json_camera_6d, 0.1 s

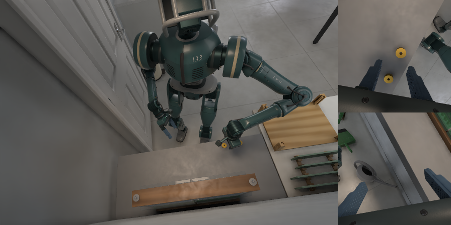R 21 123 1117, 56 79 25, -27 46 -85, 110. L 334 171 968, 15 47 87, -29 -82 49, 48. Base. Camera 1076, -16 -47 -87
{"right": {"position": [0.021, 0.123, 1.117], "rotation": [0.785, -0.407, -0.467, -0.266, 0.461, -0.847], "gripper": 0.110}, "left": {"position": [0.334, 0.171, 0.968], "rotation": [-0.944, 0.328, -0.010, -0.290, -0.819, 0.495], "gripper": 0.048}, "base": [0.000, 0.000, 0.000]}

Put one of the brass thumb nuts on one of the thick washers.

{"right": {"position": [0.021, 0.123, 1.117], "rotation": [0.785, -0.407, -0.468, -0.266, 0.461, -0.847], "gripper": 0.110}, "left": {"position": [0.334, 0.171, 0.968], "rotation": [-0.944, 0.329, -0.010, -0.290, -0.819, 0.495], "gripper": 0.048}, "base": [-0.002, 0.002, 0.005]}
